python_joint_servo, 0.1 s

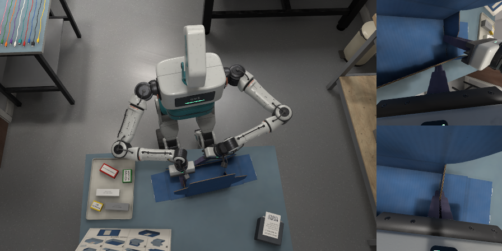R joints 65 35 -71 113 55 -95 71, 484 -129 18, 33 0 -94, -1 -100 0, 2. L joints 88 36 -95 112 98 -49 72, 399 -34 70, -1 -60 -80, 0 -80 60, 0. Torso joints 290. Base. Camera 814 -216 1654, -37 11 -92, 22 98 2
right.servo_j([1.143, 0.616, -1.244, 1.964, 0.955, -1.655, 1.233])
right.gripper.move(0.002)
left.servo_j([1.541, 0.627, -1.664, 1.958, 1.704, -0.857, 1.255])
left.gripper.move(0.000)
torso.move(0.290)
base.move(0.000, 0.000, 0.000)

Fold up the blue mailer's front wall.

right.servo_j([1.131, 0.618, -1.250, 1.948, 0.966, -1.640, 1.214])
right.gripper.move(0.000)
left.servo_j([1.503, 0.608, -1.657, 1.865, 1.727, -0.860, 1.165])
